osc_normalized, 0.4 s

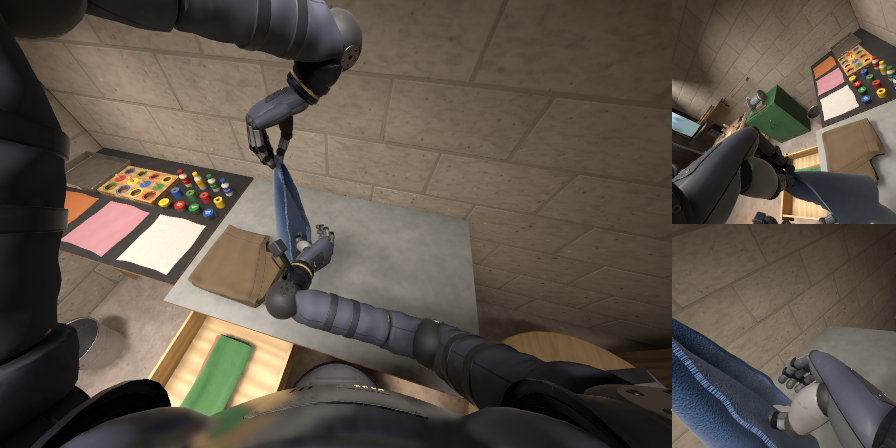R 483 72 1118, 84 33 -42, 37 -93 0, 38, tips 15 20 125, 21 74 125, 4 73 125, -13 74 122, -28 76 109. L 507 127 1348, -16 12 -98, 12 -98 -14, 0, tips 13 -37 125, 21 -50 126, 3 -51 126, -13 -47 121, -28 -49 109. Base. Head 0 53. Camera 125 0 1626, 61 0 -80, 0 -100 0

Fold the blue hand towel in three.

[0.000, 0.000, 0.000, 0.000, 0.000, 0.000, 0.47, 0.000, 0.045, 0.000, 0.000, -0.039, 0.000, 0.000, -0.039, 0.000, -0.002, -0.038, 0.002, -0.001, -0.047, 0.000, 0.000, 0.000, 0.000, 0.000, 0.000, 0.000, 1.00, 0.000, 0.000, 0.000, 0.000, 0.000, 0.000, 0.000, 0.000, 0.000, 0.000, 0.000, 0.000, 0.000, 0.000, 0.000, 0.000, 0.000, 0.000, 0.000, 0.000]
